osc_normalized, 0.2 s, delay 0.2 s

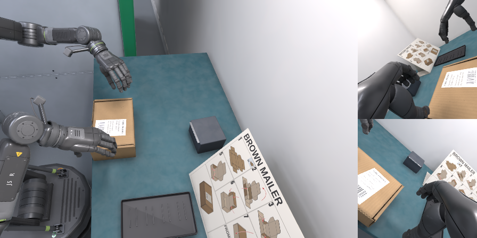R 432 -165 1030, 12 2 -99, 99 9 12, 86, tips 15 -4 125, 21 97 126, 4 98 126, -13 98 122, -27 95 107. L 512 97 1029, 27 -45 -85, -43 74 -53, 60, tips 15 -9 124, 21 -84 125, 4 -84 125, -12 -85 122, -28 -87 109. Base. Camera 549 -560 1671, 20 58 -79, 97 -21 9

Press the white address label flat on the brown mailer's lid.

done
